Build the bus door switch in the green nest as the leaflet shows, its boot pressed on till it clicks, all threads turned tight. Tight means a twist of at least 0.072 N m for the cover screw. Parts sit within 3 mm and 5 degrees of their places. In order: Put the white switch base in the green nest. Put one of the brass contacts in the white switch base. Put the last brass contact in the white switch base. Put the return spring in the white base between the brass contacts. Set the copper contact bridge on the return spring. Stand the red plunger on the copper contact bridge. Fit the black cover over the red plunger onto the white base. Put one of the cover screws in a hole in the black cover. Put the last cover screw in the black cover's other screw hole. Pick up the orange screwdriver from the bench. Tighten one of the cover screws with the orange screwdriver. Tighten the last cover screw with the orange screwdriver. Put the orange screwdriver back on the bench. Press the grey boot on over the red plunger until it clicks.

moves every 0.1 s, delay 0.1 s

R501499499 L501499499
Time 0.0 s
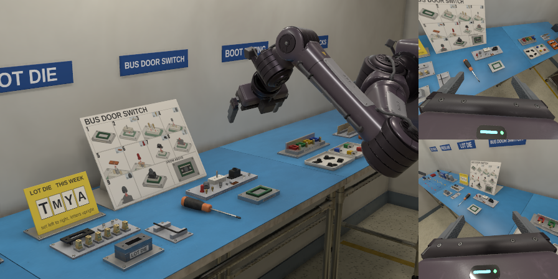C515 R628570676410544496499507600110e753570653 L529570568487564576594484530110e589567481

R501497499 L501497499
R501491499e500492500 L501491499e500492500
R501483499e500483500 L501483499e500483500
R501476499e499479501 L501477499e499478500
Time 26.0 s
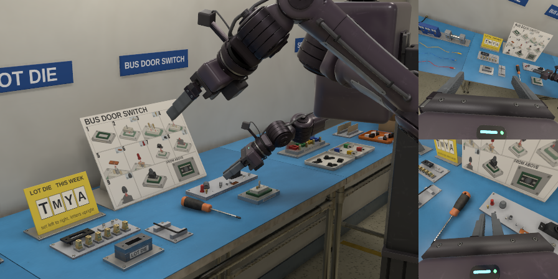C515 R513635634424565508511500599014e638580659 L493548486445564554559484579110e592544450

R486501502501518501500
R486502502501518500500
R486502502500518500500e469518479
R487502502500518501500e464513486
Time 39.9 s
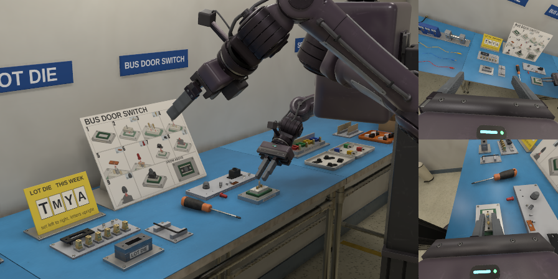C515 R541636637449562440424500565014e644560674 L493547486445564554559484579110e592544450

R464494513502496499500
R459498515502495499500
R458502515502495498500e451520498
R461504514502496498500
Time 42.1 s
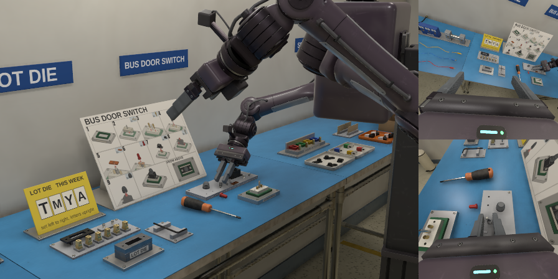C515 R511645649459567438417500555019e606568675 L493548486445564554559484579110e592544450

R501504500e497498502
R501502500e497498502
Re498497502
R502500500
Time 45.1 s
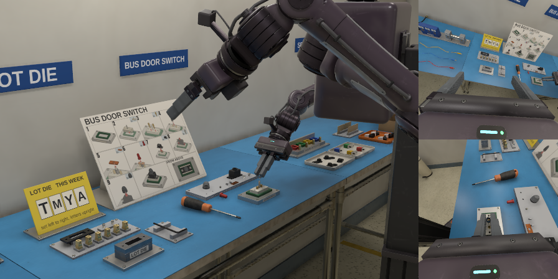C515 R542635634452567443424500565010e640550681 L493548487445564554559484579110e592544450

hold
hold
hold
hold
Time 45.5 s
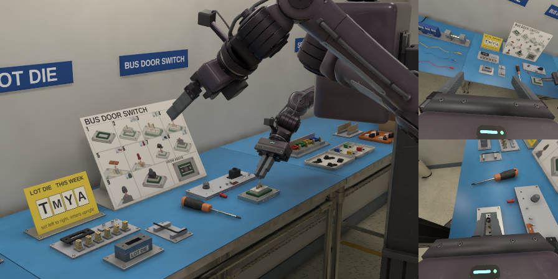C515 R542635634451567444425500566010e640550681 L493548487445564554559484579110e592544450

hold
R501501500
hold
R501501499
R501502499
R501503499
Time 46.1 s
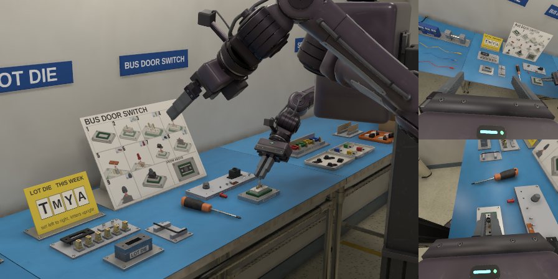C515 R542636633451567444425500566010e640551681 L493548487445564554559484579110e592544450

R501502499
R501502500
R501502500
hold
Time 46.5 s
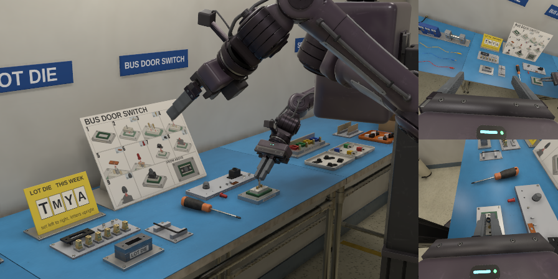C515 R542637633451567444425500566010e640552681 L493548487445564554559484579110e592544450

hold
hold
R501503500
R501506500
R501507499
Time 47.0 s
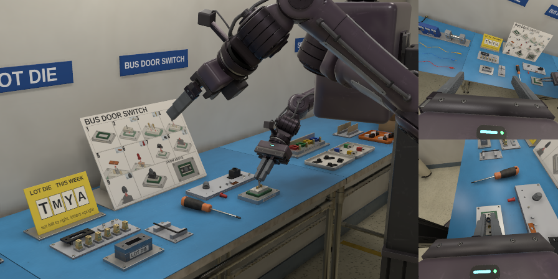C515 R542638633451567444425500566010e640553680 L493548487445564554559484579110e592544450

R501508500
R501507500
R501505500
R501504500
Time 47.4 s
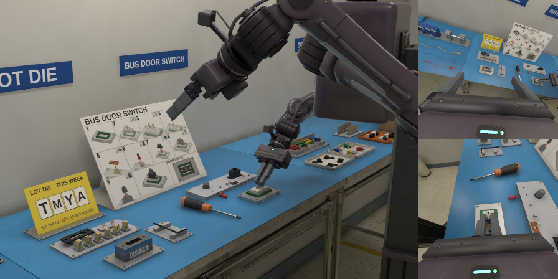C515 R542642633451567444425500566010e639555680 L493548487445564554559484579110e592544450

R501502500500499500510
R501500499500499500507
hold
hold
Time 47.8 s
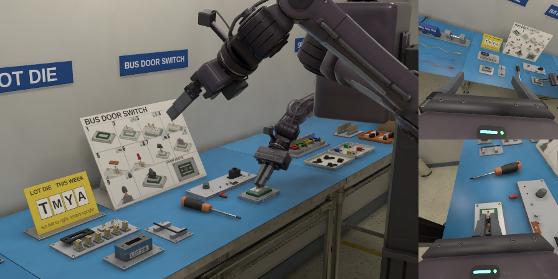C515 R542643633452567443424500565019e638555680 L493548487445564554559484579110e592544450

hold
hold
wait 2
R501497500
R501493500
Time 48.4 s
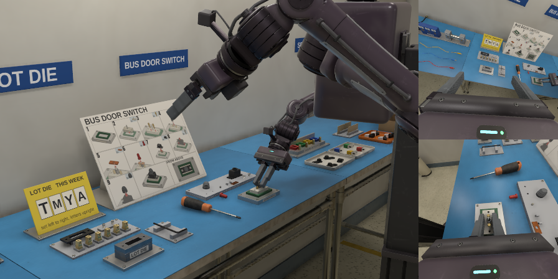C515 R542642633452567443424500565017e639555680 L493548487445564554559484579110e592544450

R501486500
R501482501501500500504
R498484506504500497500
R494489511508500494500
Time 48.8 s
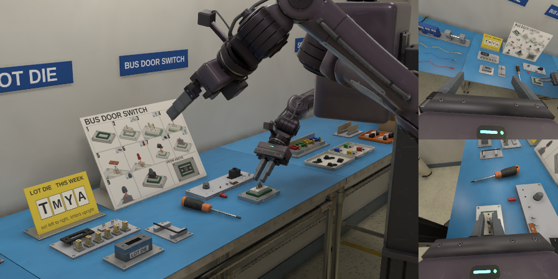C515 R542637634452568444424500565017e639551681 L493548487445564554559484579110e592544450

R491495513510499492500
R490500515511499490500
R489502517513499489500
R489503518514499489500
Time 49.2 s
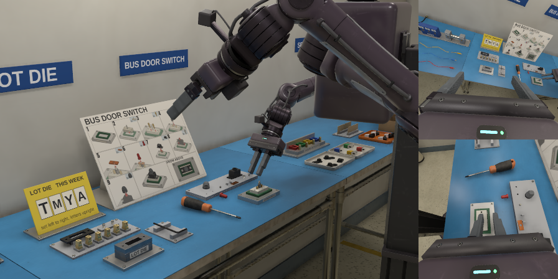C515 R537635640463582456424500565021e631555682 L493548487445564554559484579110e592544450

R490504519514499489500
R490506519514499489500
R490507518514499489500
R490507517514499489500
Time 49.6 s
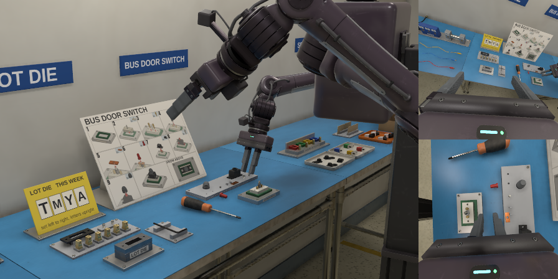C515 R532637648478594474423500563021e616560681 L493548486445564554559484579110e592544450

R490508517513499490500e461500498
R491508516512499491500e463494499
R493508514510500492500e467493498
R495509511508500494500e472494497
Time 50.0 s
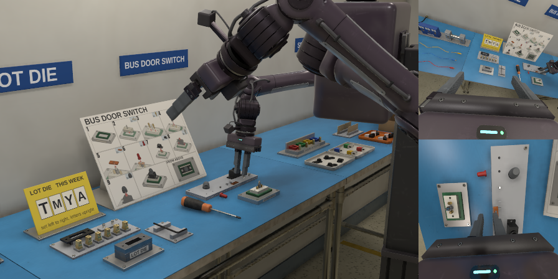C515 R528641656493599492422500562021e600559680 L492548486445564554559484579110e592544450

R497511509506499496500e479496497
R499511506504499497500e485498496
R500509503e491498498
R500506500501501500500e495498500
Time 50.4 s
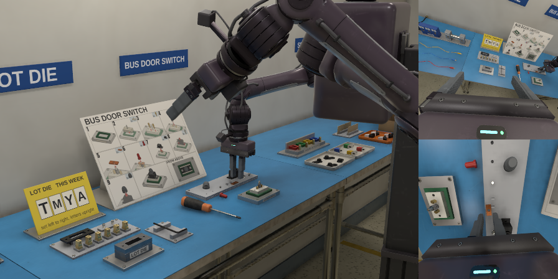C515 R526646659500600500421500561021e594557679 L493548486445564554559484579110e592544450

R502504500e497498500
R501502500e497496501
hold
hold
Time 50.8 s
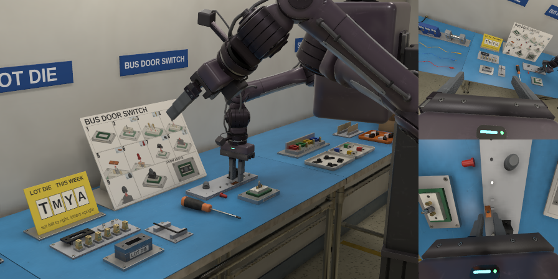C515 R526648659500600500422500562021e593556680 L493548486445564554559484579110e592545450

hold
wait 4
R502501500
R502503500500499500500
R501504500
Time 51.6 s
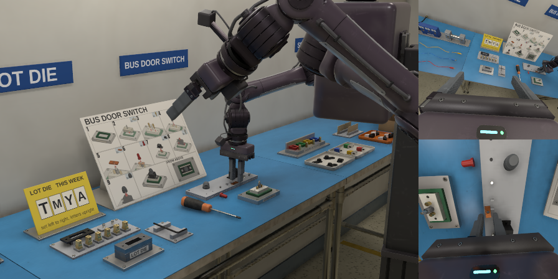C515 R526648659500600500421500562021e593557680 L493548486445564554559484579110e592545450

R501504500
R501503501
R501502500
R501501500
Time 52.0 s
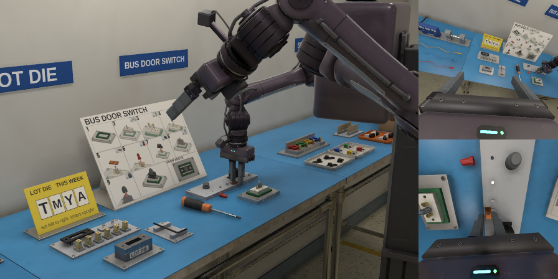C515 R526650659500600500421500562021e593557679 L493548486445564554559484579110e592545450

R502501500500500500479
hold
hold
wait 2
R501501500
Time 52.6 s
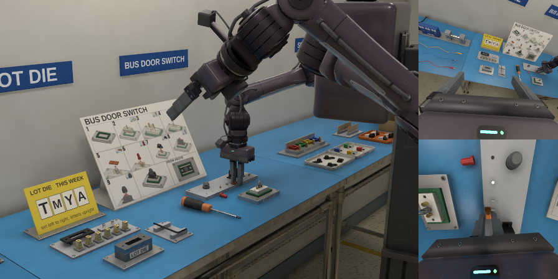C515 R526650659500600500421500562012e593557679 L493548486445564554559484579110e592545450

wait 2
R501498500
R501494500
R504488496
R509483491500501500500e503491505
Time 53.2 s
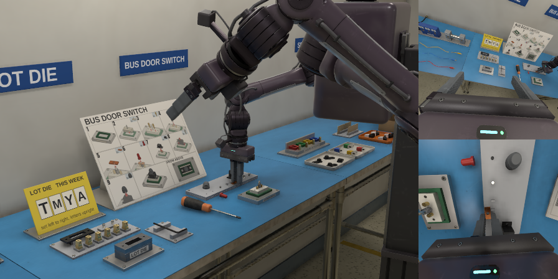C515 R526648659500600500421500561012e593556680 L492548486445564554559484579110e592545450

R515480484e504485508
R520479478500501500500e503481510
R525479473500502500500e503479510
R526481470e500478508
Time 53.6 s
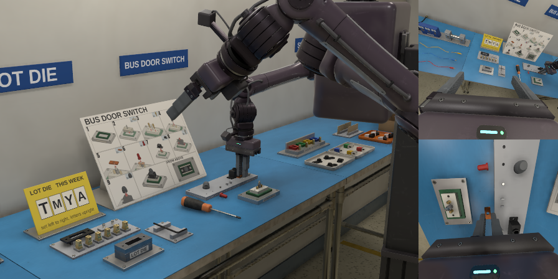C515 R533640651499600501422499563012e595548684 L493548486445564554559484579110e592545450

R525485471499502499500e496481505
R523491475499502499500e494484503
R517499481500502500500e493489501
R511506488e495497499
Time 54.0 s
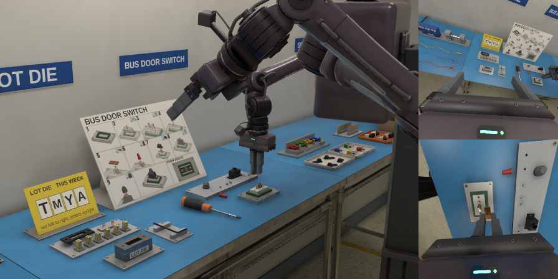C515 R543634639500600500424500565012e593541686 L493548486445564554559484579110e592544450

R506508494
R503507499
R502505501
R501502500
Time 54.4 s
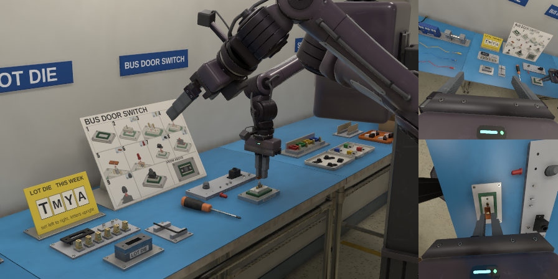C515 R545638637500600500425500566012e593542685 L492548486445564554559484579110e592544450

R501500500
hold
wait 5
R501501500
R501502500
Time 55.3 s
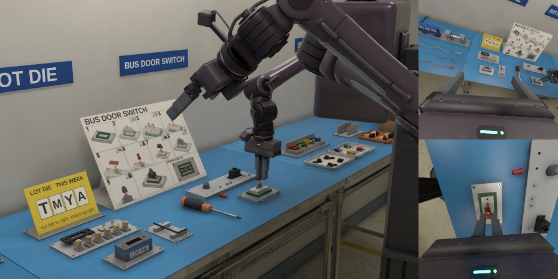C515 R545638636500600500425500566012e593543685 L493548486445564554559484579110e592544450

R500502500
R500502500
R501502500
R501503501
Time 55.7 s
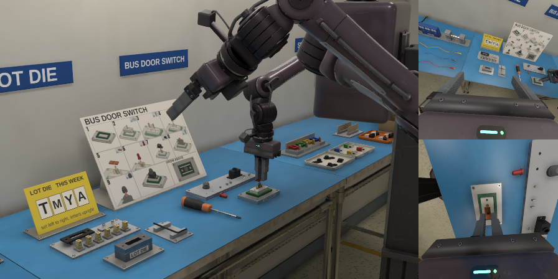C515 R544639636500600500425500566012e593543685 L493548486445564554559484579110e592544450

R501503501
R502502500499500500500
R502501500
hold
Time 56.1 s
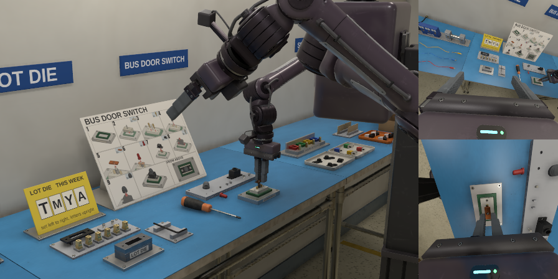C515 R544640637500600500425500566012e593544685 L493548486445564554559484579110e592544450

R501500500
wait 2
R501501500
R501502500
R501502500
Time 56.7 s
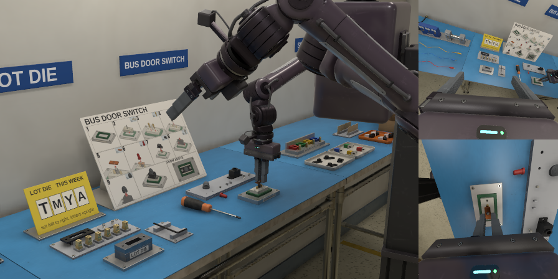C515 R544641636500600500425500566012e593544685 L493548486445564554559484579110e592544450

R501502500
hold
R501501500500500500510
R501500500500500500507
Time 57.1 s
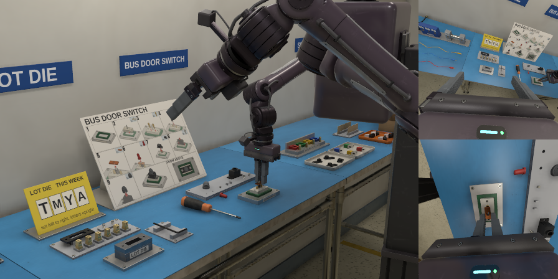C515 R544642636500600500425500566012e593544685 L493548486445564554559484579110e592544450

hold
hold
hold
hold
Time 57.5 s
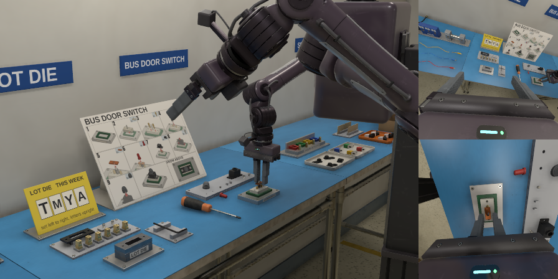C515 R544642636500600500425500566019e592544685 L492548486445564554559484579110e592544450

hold
R502500501
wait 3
R501496500
R501492500500501501500
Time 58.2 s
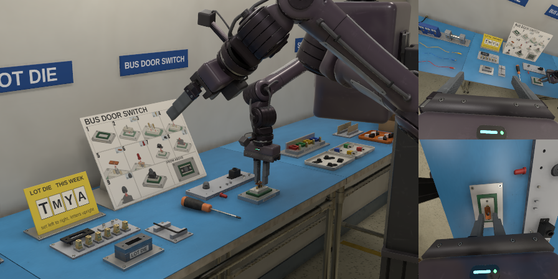C515 R544642636500600500425500566019e593544685 L493548486445564554559484579110e592544450

R499487500500504501500
R497484499501508501500
R495486499501519503500
R493491499502531504505
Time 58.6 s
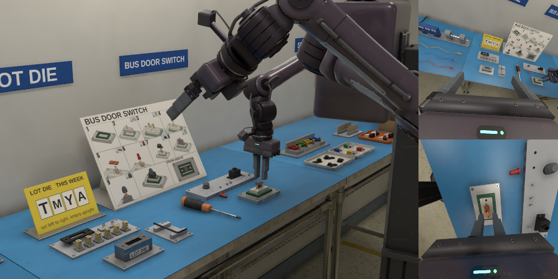C515 R543636636498600501432498573019e593542685 L493548486445564554559484579110e592544450

R492495499502540505500
R490496498501545507500e491497498
R491496499500547508500e492495499
R491496499499548509500e495501498
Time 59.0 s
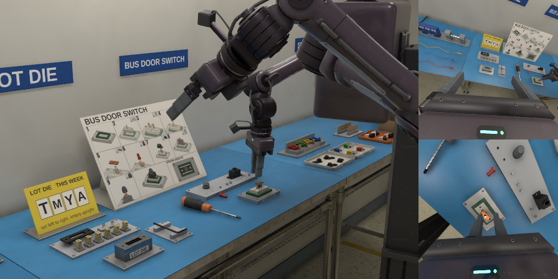C515 R539634636492599506487493599024e590542684 L493548486445564554559484579110e592545450

R492498499498549510500
R491498499497549511500
R491498499496548512500
R491499499495548512500e493501497
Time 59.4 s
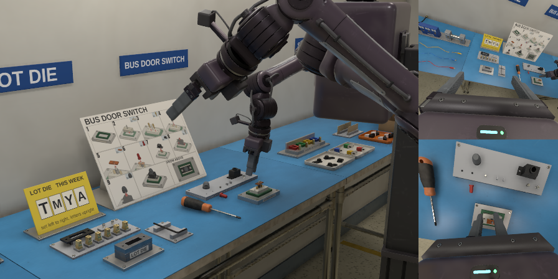C515 R534633635483598512558500582024e589546683 L493548486445564554559484579110e592544450

R492499499494547513500e492499497
R491499499493547514500e495505496
R492500499492547514500
R492500499491546515500
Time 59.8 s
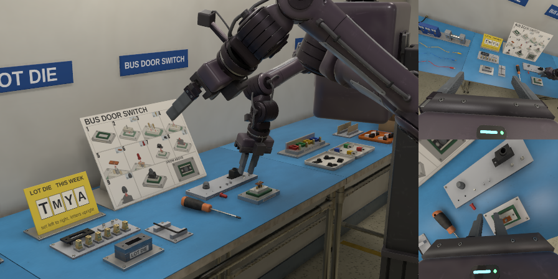C515 R530633635475595519595521523024e587548681 L492548486445564554559484579110e592545450

R492500499490546516500
R491500500489546517500
R491501499487545517500
R492502499487544518500
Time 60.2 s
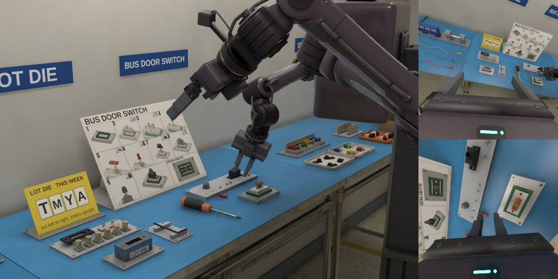C515 R525633634467591525579541454024e588555679 L493548486445564554559484579110e592545450

R492502499486543519500e506515494
R491502499485543520500e510518493
R491503499484542520500
R492504499483541520500
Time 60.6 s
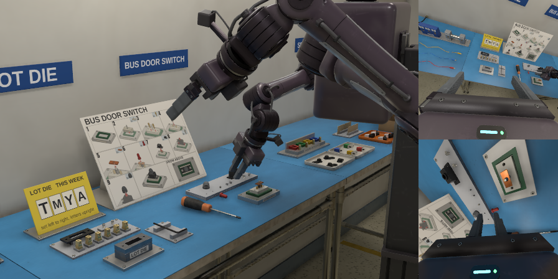C515 R521634633459586530520541411024e592563676 L492548486445564554559484579110e592545450

R492505499483539520500
R492506499484536520500
R492508499486530518500e499495503
R493511498488524515500e492492503
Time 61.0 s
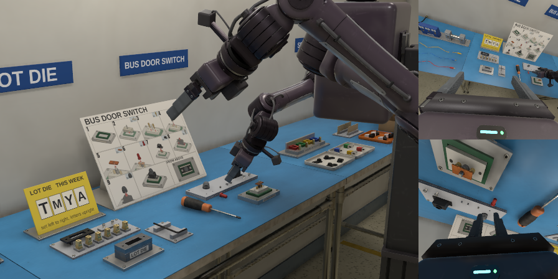C515 R517637633453581535458514411024e596566675 L493548486445564554559484579110e592545450

R494514499492515510500e489492501
R497516499496506504500e488493500
R500512500e491495500
R501508500
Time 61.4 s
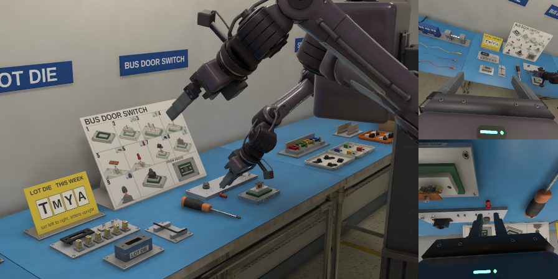C515 R514644632451579537440500420024e592563675 L492548486445564554559484579110e592544450

R502504500
R502502500
hold
hold
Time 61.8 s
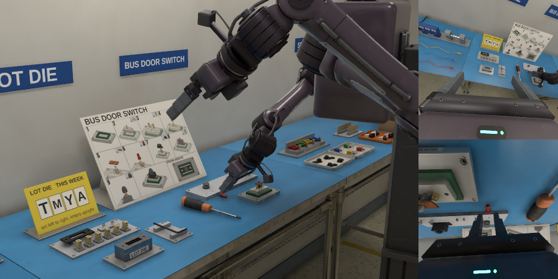C515 R515645632451579537440500420024e591563675 L493548486445564554559484579110e592544450

hold
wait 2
R501503501500501501500
R501506501
R500508500
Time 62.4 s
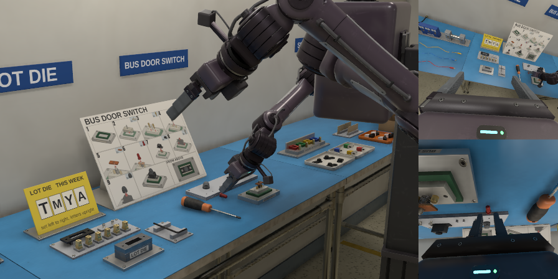C515 R514647632450579537440500420024e590563675 L493548486445564554559484579110e592544450

R500509500500501500500
R501508500
R501506500
R501504501
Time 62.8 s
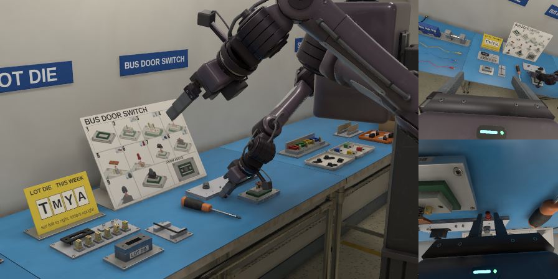C515 R514651632451579538439500421024e588563674 L492548486445564554559484579110e592544450

hold
R502501500
R501500500
R501500500500500500476
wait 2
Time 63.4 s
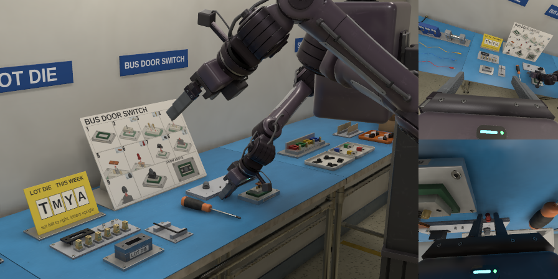C515 R514651632451579538439500421024e588564673 L493548486445564554559484579110e592544450

hold
hold
hold
R501500501
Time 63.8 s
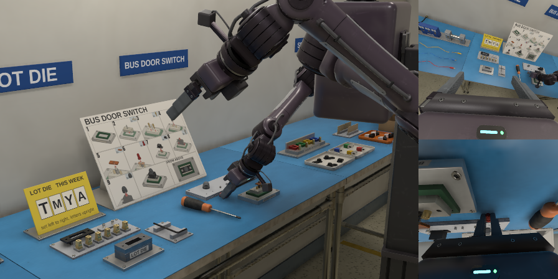C515 R514651632451579538439500421010e588564673 L493548486445564554559484579110e592544450

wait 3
R501496501
R501492501
R501485501
R502478500499499499500
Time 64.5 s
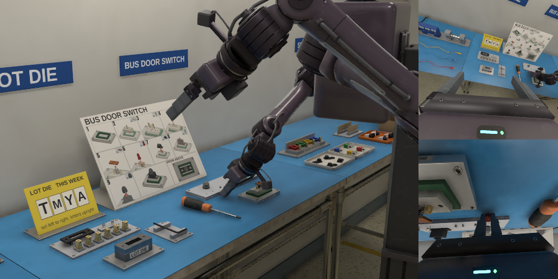C515 R514648633451579538439500421010e590564674 L492548486445564554559484579110e592544450

R507473499496493496500e522503506
R511471500494485491500e527501509
R516475502494474487500e524491512
R520482502495465485500e517479517
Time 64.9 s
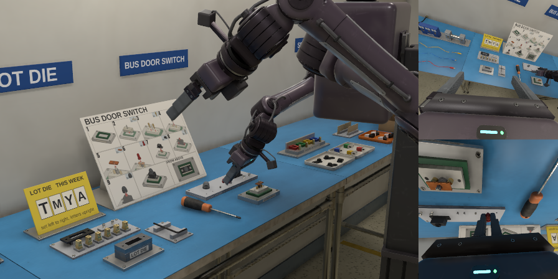C515 R518636632454587521459500409010e601563678 L493548486445564554559484579110e592544450

R520488502498459486500
R520492502501457489500
R517494501505456495500
R514496501507456500500
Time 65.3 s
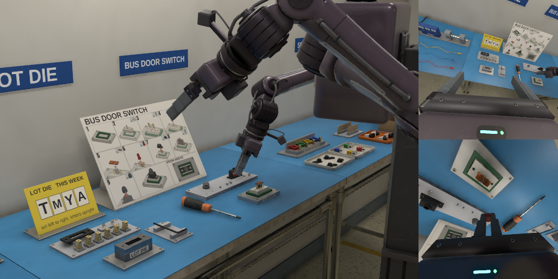C515 R526632633464593496522504402010e607553685 L492548486445564554559484579110e592545450

R512497501509456503500
R510497502510456506500
R509498501510456508500
R509499501510457509500e515486505
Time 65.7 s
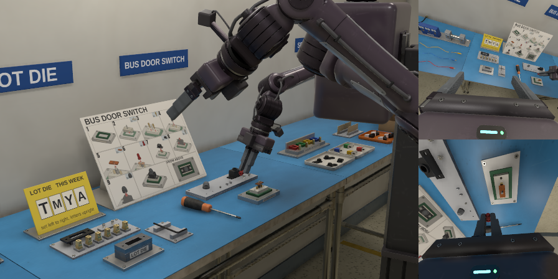C515 R530631633464592485576520438010e614548687 L493548486445564554559484579110e592545450

R508499501510458511500
R507498501510458513500
R508499501511458515500
R508499501511459516500
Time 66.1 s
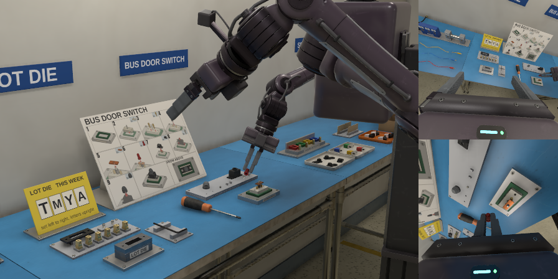C515 R533631634460588475591541499010e621543688 L493548486445564554559484579110e592544450

R508499500511460518500
R507499500512460520500
R507499501513462521500
R507499501514463523500
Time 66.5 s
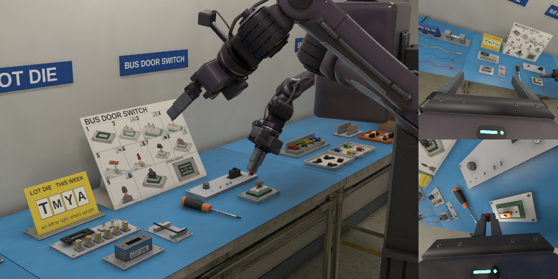C515 R536631634454581464559558555010e628539688 L493548486445564554559484579110e592544450

R507500501515464525500
R506500501515466526500
R507500501516468527500
R507499501517470528500
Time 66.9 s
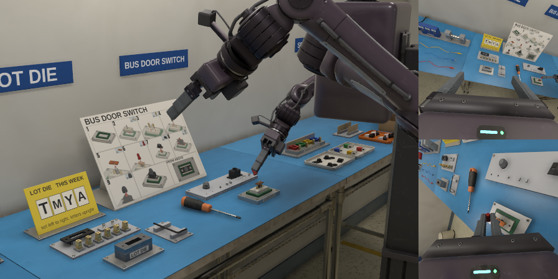C515 R538631634445571456499553585010e634537687 L493548486445564554559484579110e592544450

R507500501518472528500
R506500501517474527500
R506501501516478524500
R505502501514482521500
